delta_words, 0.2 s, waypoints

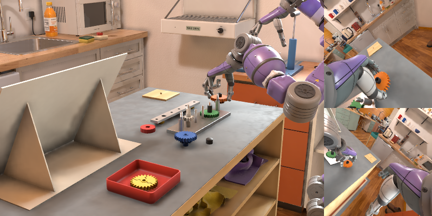R 396 274 1624, 0 100 0, -95 0 32, 96, tips 15 -12 123, 21 106 124, 4 106 125, -13 107 122. L 203 440 1491, 0 100 0, 83 0 -56, 57, tips 15 -10 125, 24 -81 126, 6 -81 125, -10 -41 58. Base. Camera 489, 0 31 95, 100 1 0

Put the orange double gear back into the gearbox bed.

R right 0 L left 5 up 41 near 9 tipaway 0 close 15t501485499i499507500m500507499r500500500 B500500500
